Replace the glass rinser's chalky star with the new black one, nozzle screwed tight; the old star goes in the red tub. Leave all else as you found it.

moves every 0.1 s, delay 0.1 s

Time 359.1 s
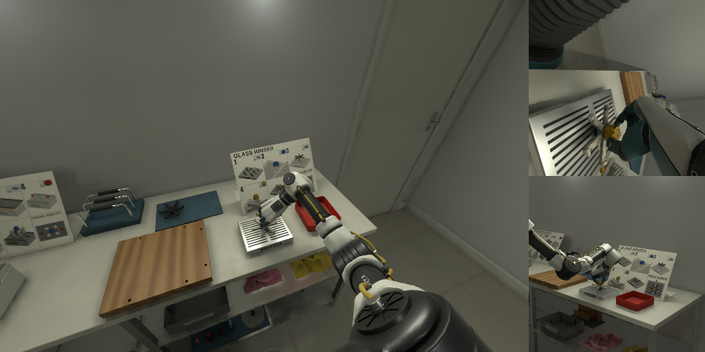C536 R499659385461587532437500422011t515529624i515565626m507545563r489542556l478542551e552615314 E464536

R501498500500480500500
R500498499500492499500
hold
hold
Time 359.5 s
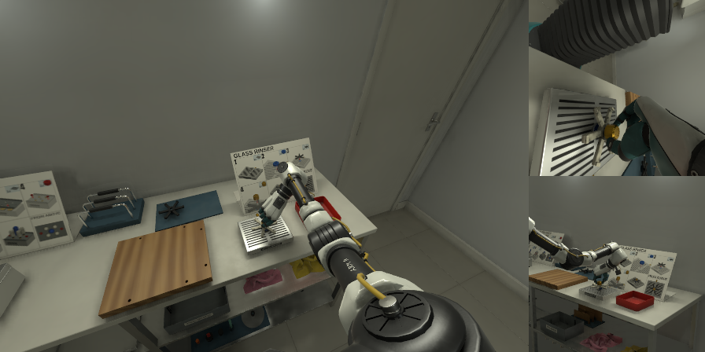C536 R499659384453586518463499407011t516529624i515565626m507545563r489542556l478542551e540609322 E464536

R500498498500501500500t501517495i502482494r500501500
R500498498500503500500t501507498i501493498
R500499498501506500500t500499500i500501500r500499500
R500499498501510500500t500497500i500503500r500499500
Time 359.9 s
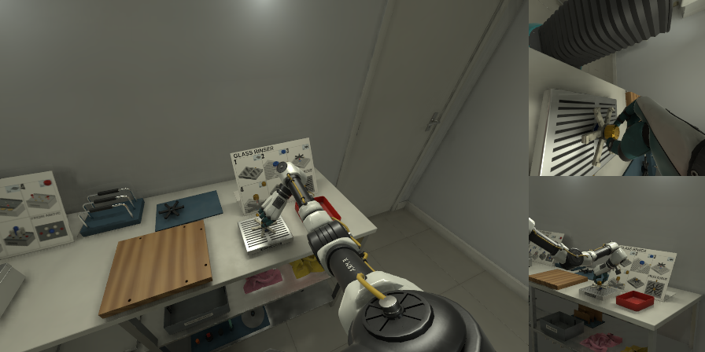C536 R499659384454587518462499407012t516528624i515565625m507545563r490543556l478542551e540609322 E464536

R499499497500522500500t500495500i500504500
R498498496500534499500t500492500i500507500m500499504r500500503l501498502
R497498495500541499500t500495500i501507500m500499506r500499504l501498503
R496497495499546499500i500504500r500497504l500498506
